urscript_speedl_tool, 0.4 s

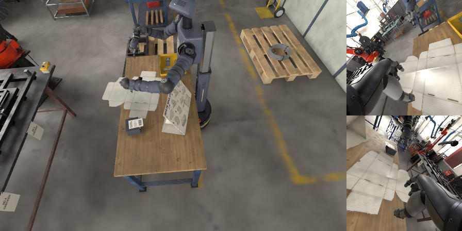R -400 1058 1326, -6 99 -16, -33 -17 -93, 49, tips 15 2 124, 16 89 124, 6 44 74, -10 41 66, -22 39 59. L -417 1061 937, -8 99 15, 48 17 -86, 51, tips 15 -1 125, 15 -90 125, 6 -44 74, -10 -40 66, -22 -39 60. Base. Camera 1280, -5 85 52, 100 6 0

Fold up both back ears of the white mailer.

speedl(in_tool([-0.028, 0.054, 0.105, 0.00, -0.03, 0.13]), a=5) # right
rq_move(149) # right
set_thumb([0.000, 0.016, -0.018]) # right
set_index([-0.001, -0.015, -0.022]) # right
set_middle([0.000, 0.000, 0.000]) # right
set_ring([0.000, 0.000, 0.000]) # right
set_little([0.000, 0.000, 0.000]) # right
speedl(in_tool([-0.104, 0.031, 0.093, 0.01, -0.02, -0.14]), a=5) # left
rq_move(147) # left
set_thumb([0.000, -0.013, -0.018]) # left
set_index([0.000, 0.017, -0.024]) # left
set_middle([0.000, 0.000, 0.000]) # left
set_ring([0.000, 0.000, 0.000]) # left
set_little([0.000, 0.000, 0.000]) # left
set_base([0.000, 0.000, 0.000])
